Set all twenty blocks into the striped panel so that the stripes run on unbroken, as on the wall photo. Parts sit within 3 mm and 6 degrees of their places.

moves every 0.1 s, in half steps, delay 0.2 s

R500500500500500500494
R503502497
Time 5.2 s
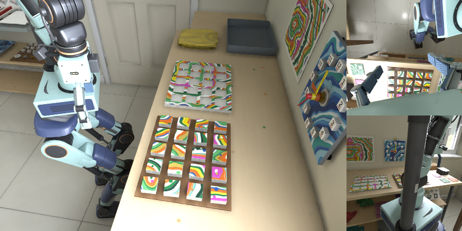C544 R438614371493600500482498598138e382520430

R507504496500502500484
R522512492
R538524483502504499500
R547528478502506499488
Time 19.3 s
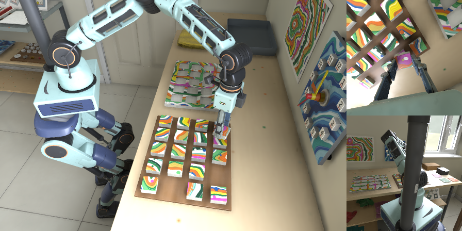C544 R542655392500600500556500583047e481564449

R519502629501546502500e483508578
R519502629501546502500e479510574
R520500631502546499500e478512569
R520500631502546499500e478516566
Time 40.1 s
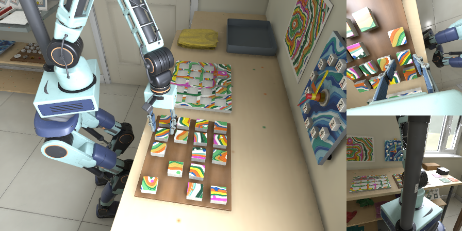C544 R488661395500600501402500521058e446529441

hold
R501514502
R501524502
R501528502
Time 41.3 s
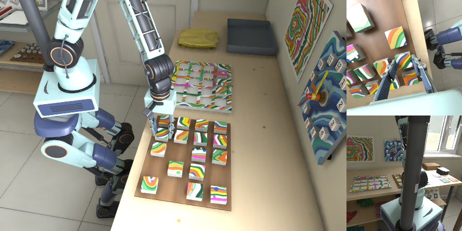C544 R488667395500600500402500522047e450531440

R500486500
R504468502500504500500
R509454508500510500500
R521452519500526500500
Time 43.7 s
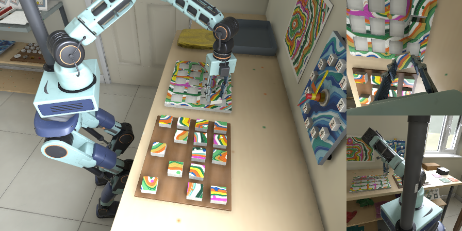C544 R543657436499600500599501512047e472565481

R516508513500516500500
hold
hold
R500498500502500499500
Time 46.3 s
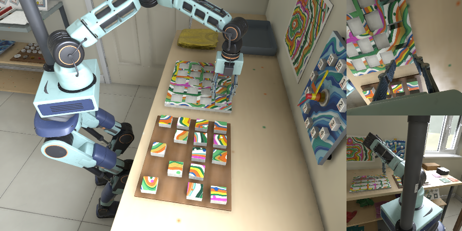C544 R549657435499600501599502483058e476570479

R480510364499500498500e526504430
R480516367e526512430
R482520381e523516432
R486518398499500498500e519516439
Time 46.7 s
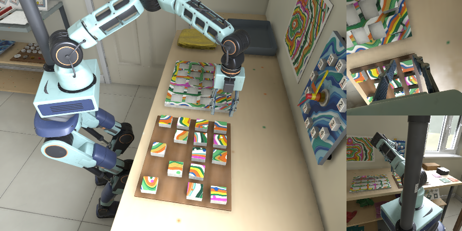C544 R545657409500600501599501483058e481569466

R491514434
R493506464497500500500
R498502486
hold
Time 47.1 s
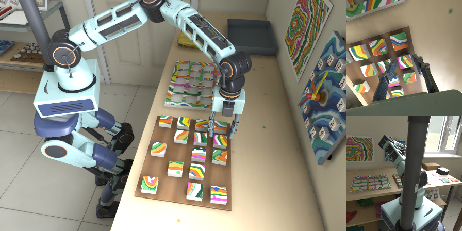C544 R541661388500600501599500483058e485572452

hold
hold
R498510501
R498522501
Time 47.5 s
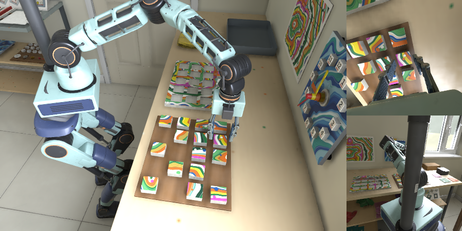C544 R541661386500600500599500483058e485573451

R500526500500498500500
R500520500500498500483
R500514500
hold
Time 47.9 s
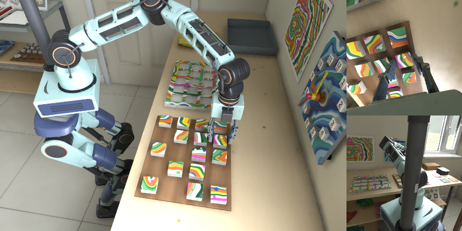C544 R541666386500600500599500484058e486574452

hold
hold
R500502500500500500492
hold
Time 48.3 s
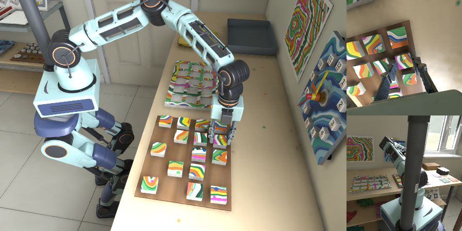C544 R541667386500600500599500484047e486575451

R500496500
R501488502
R501470507500498500500
R500456516500490500500
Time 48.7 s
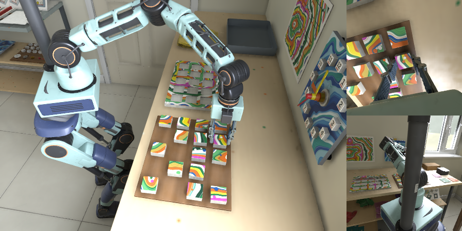C544 R541666386500600500599500484047e486574451

R500454543500472500500
R502462570500454500500e477466547
R502476594500434500500e472468559
R502492607500420500500e467470560
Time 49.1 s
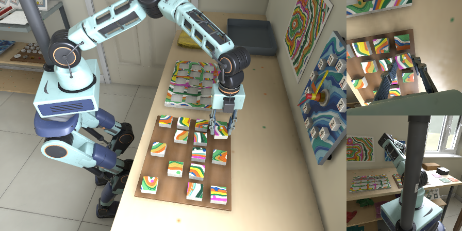C544 R541658393501600500600499499047e483569454

R502498612500414500500e466470556
R502500615500412500500
R502500615500412503500
R502500615500410503500
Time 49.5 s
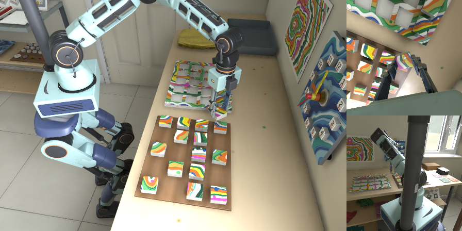C544 R542655416501600500583499555047e476562467

R503500614500410500500e468480536
R502498612502412499500e471484533
R502498612501412502500e474486528
R503498614501412502500e477490525
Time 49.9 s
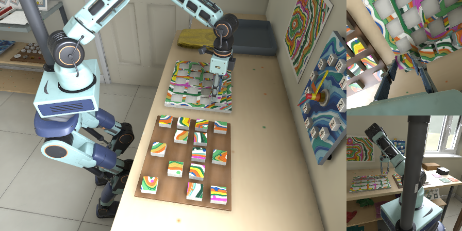C544 R543656441500600500530500595047e469556476

R503500614502410499500
R502500615502410499500
R502500615502412499500
R503504614500412500500
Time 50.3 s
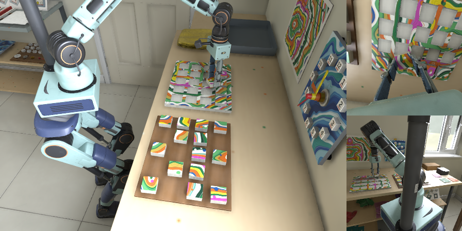C544 R543656465500600500464500593047e464554482

R503510614500412500500e498518525
R502514612500416500500e501524528
R503516601502428499500e504524523
R502516585502444499500
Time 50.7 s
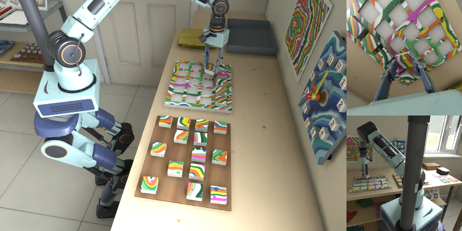C544 R544657490499600500414500552047e462556487

R500512552502466499500
R499506530503484500500
R499502511
R500500503500500500500
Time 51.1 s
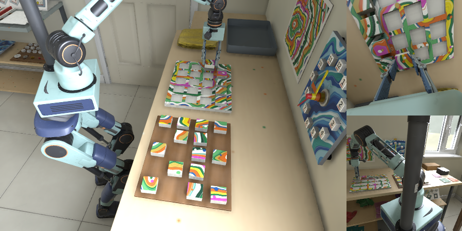C544 R544660505500600500402500518047e463561491

R500500500
hold
R502502499
R500512500
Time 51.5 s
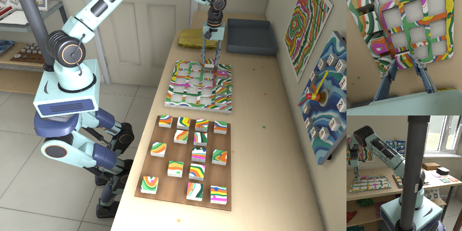C544 R544660506500600500401500517047e463561491

R500520500498500501500
R500524500
R500522500
R500516500
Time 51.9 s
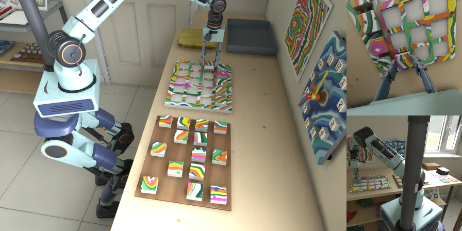C544 R545663506499600499401499517047e463562492

R500510500500500500510
R500504500500500500504
hold
hold
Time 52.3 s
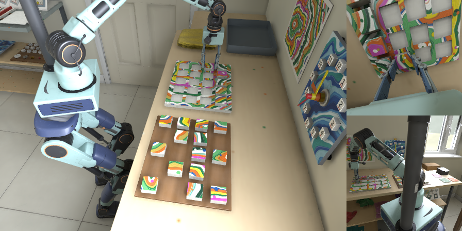C544 R544666506499600499401499517051e464564492

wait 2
R500486500
R500472497
R499462490500502500500
R499460480500504500507
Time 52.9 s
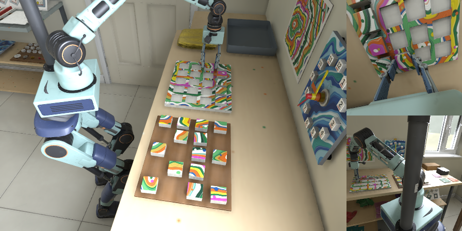C544 R545664506499600499401499517051e464563492

R497470450500510500500
R496482419500518500500e493470477
R494492389500528500500e495470470
R494496373500532500500e500470463
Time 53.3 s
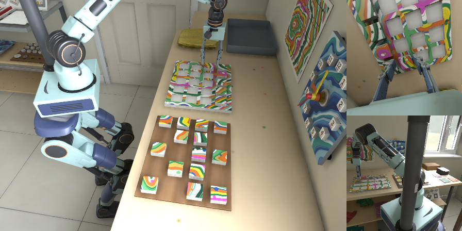C544 R544657499499600499403499523058e462558489

R493500363500536500500e506474458
R493500363500536500500e510480457
R492500362498536501500e513486457
R491500365500534500500e515490456
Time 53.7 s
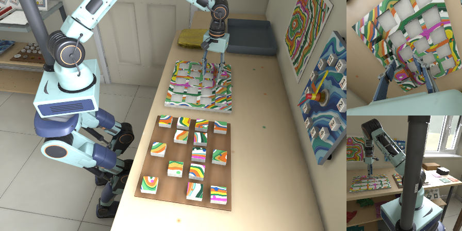C544 R542656471500600500411500546058e462552481

R493500363500536500500
R493500363498536501500
R491500365498536501500
R492502362497536500500e526510451
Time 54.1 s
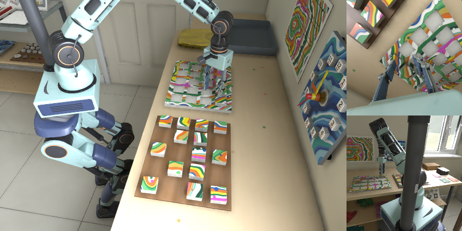C544 R540656442500600501427499568058e465549471

R493500363499536498500e528514450
R493500366500534500500e530518443
R492500362500536500500e529522435
R493500366499536498500e528526431
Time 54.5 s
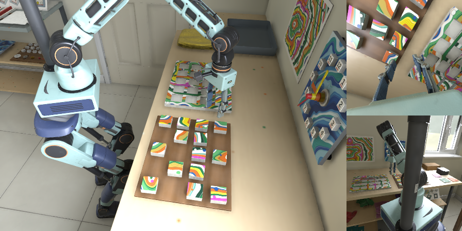C544 R538656412500600501448499585058e471551459

R492500362497536500500e527530427
R491500365499534498500e524534421
R491502365499534498500e522540415
R493504363499536498500e518548411
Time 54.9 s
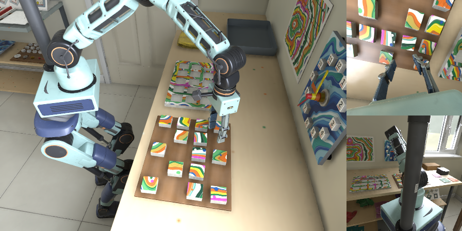C544 R536656382499600500472499596058e477557444

R494510365499536498500e514556403
R493516369499534498500
R492520380499528498500
R493520397499522498500
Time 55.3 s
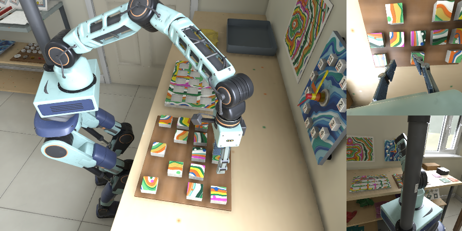C544 R534658353500600500498500600058e481567424

R496514435499512498500
R498506464499506498500
R502500487
hold
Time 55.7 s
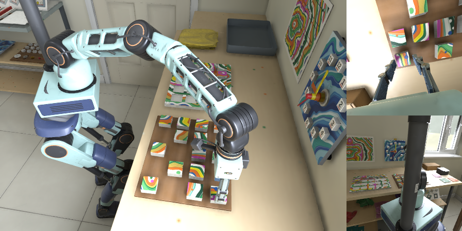C544 R532661335500600501512500599058e479580404

R501502502
hold
hold
R500510500
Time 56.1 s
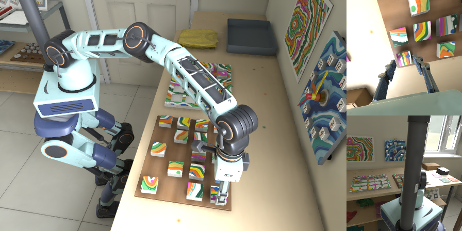C544 R532662334500600500513500599058e478581402

R500522500
R501528502
R501522502500500500483
R500512500
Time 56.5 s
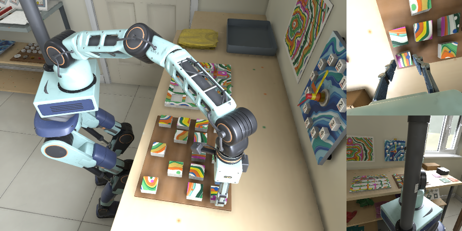C544 R532665334500600500513500599058e479582403

R500506500
hold
hold
R499504498500500500492
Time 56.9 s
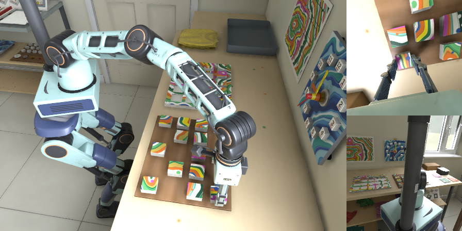C544 R533667334500600500513500599047e479583403

R499502498
R499496498
R500488500
R501468507
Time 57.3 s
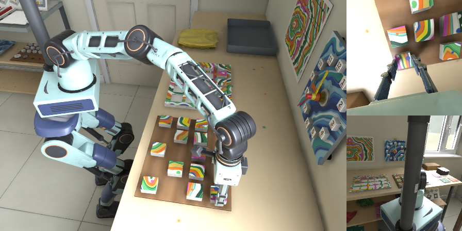C544 R532667334500600500512500599047e479583403

R501454520500496500500
R502454551500488500500e507454554
R505462583500480500500
R507476613498470501500
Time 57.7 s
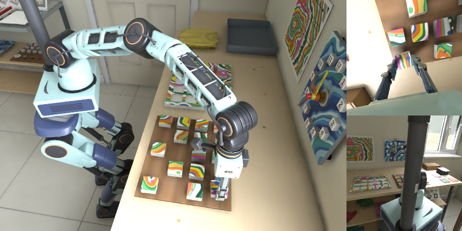C544 R533660337501600500510500599047e479579405

R506490627500464503500
R507498634500462503500e494448600
R507500637501460502500e487454596
R507500637501460502500e481458588
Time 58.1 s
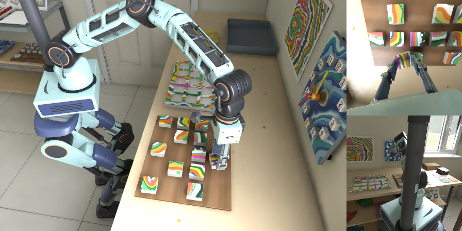C544 R534656361501600500487501599047e480565425

R506498635501462502500e477462581
R507500634501462502500e473468576
R507500637501460502500e471472570
R507500637501460502500e470474566
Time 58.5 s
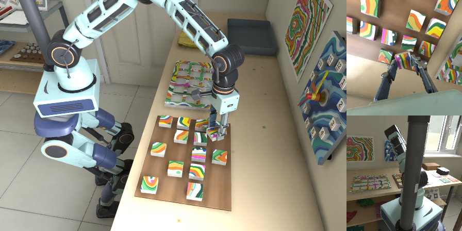C544 R536655391500600500459501591047e476555445

R506498635500460500500e470478560
R507500634500460500500e472484556
R507500634501462502500e474490552
R507500637501462502500e475494551
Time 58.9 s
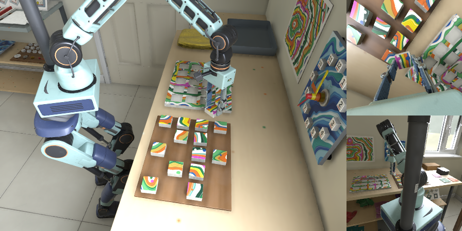C544 R538656420500600499434501575047e469549460

R507500637501460502500e478498548
R507500634500460500500e481500545
R507504634502462499500e483506544
R506508635502462499500
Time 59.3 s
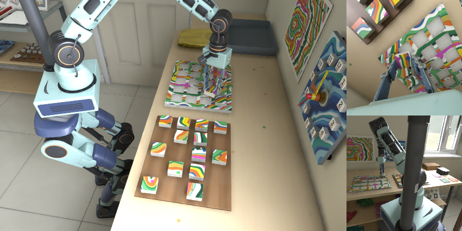C544 R540655449499600499415500552047e464548471

R504514634501462502500
R507516618501468502500
R506518598502476499500
R504512565502486499500
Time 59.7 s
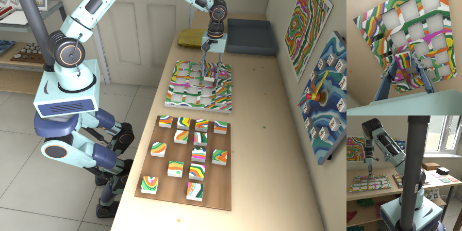C544 R541658478499600499403499526047e461551481

R502506536502494499500
R500502513
hold
hold
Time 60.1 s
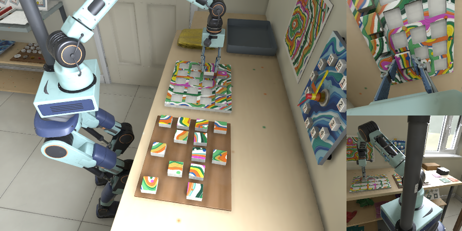C544 R542660490500600500401500517047e462554485

hold
R500510500e502508509
R498520501
R498526501
R499522498
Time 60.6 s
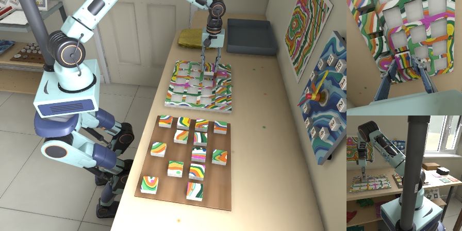C544 R542661491500600500401500517047e462555486

R500516497501500502500
R502508499501500502510
R500504500500500500504
hold
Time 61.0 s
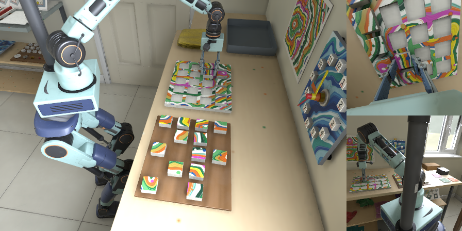C544 R542665491499600500401499517047e463557487

hold
hold
hold
hold
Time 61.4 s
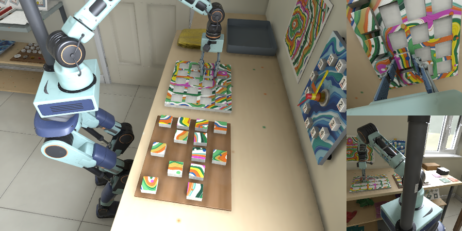C544 R542666491499600500401499517051e463557487

R501486502
R500470500
R499460493
R496462480500500500507
R492470451
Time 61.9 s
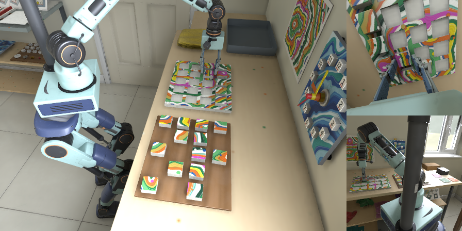C544 R542662491499600500401499517051e462556486

R487482421
R485492394e494470463
R481498377e499472459
R480500372500502500500e501474452
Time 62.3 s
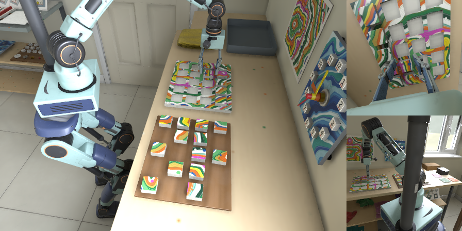C544 R539656478500600500401500517058e460550481

R478500368e502478448
R478500371e505482448
R480500372498502501500e508486448
R480500369e511490446
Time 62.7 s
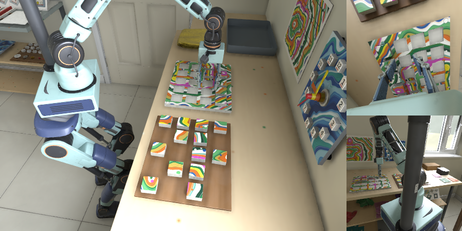C544 R535656450500600501402500518058e460544471

R478500368e511494446
R478500368499502498500e513498444
R478500368
R478500371
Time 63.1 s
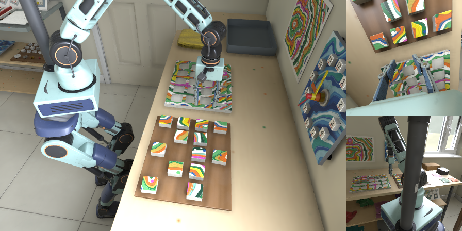C544 R530656422500600501402500519058e462542459

R480500369
R480502372498502501500e519518439
R480504372e521524439
R480512369497502500500e521528432
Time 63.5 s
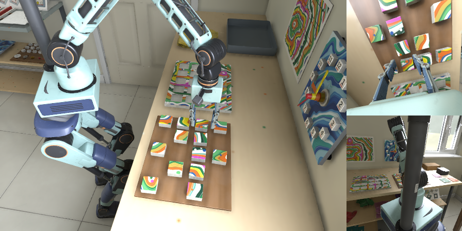C544 R525656397500600501402500519058e465543444

R480516372e517530427
R480518385499502498500e515532432
R484518405
R490514437
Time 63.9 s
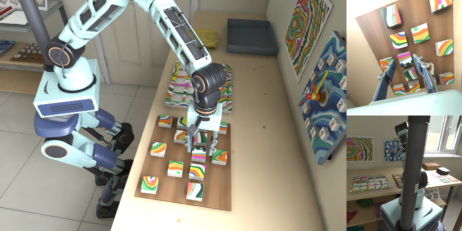C544 R520659366500600500402499521058e470549429

R495510467
R498504489
R499500496
hold
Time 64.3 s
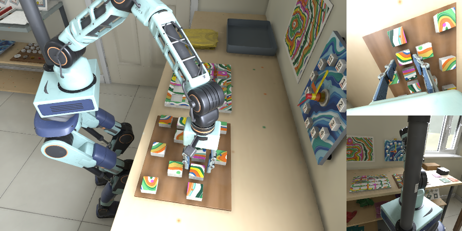C544 R518662355500600500402500521058e471554419

hold
R500512500
R498522501
R498526501
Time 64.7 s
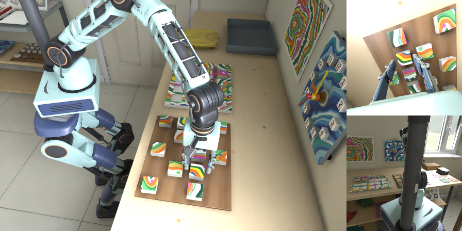C544 R518662354500600500402500521058e471554419

R500522500500500500483
R500514500
R500506500
hold
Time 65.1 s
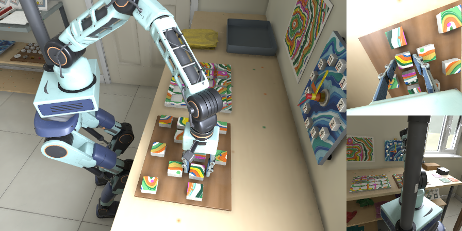C544 R517667354500600500402500521055e472556418

R500502500
hold
R500500500500500500492
R500494500
R500486503
